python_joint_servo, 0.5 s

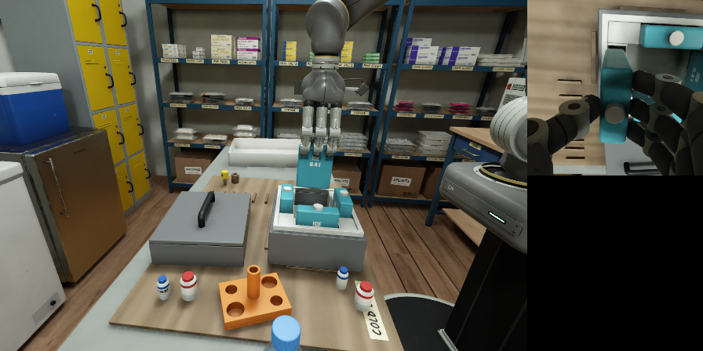R joints 21 5 1 119 -16 66 -121, 459 -139 228, 1 3 -100, 14 99 3, 25, tips 0 -25 175, 30 23 178, 0 23 178, -30 22 178. Torso joints 616. Base. Camera 620 499 418, -4 -92 -39, -100 4 2
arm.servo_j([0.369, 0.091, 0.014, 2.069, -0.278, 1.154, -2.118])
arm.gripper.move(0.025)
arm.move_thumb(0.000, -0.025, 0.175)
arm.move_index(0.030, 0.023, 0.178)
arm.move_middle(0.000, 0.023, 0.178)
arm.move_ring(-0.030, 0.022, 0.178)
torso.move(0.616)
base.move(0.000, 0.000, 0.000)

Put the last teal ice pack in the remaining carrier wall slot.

arm.servo_j([0.375, 0.126, 0.013, 2.100, -0.231, 1.083, -2.127])
arm.gripper.move(0.010)
arm.move_thumb(0.000, -0.007, 0.169)
arm.move_index(0.030, 0.014, 0.175)
arm.move_middle(0.000, 0.014, 0.175)
arm.move_ring(-0.030, 0.012, 0.175)
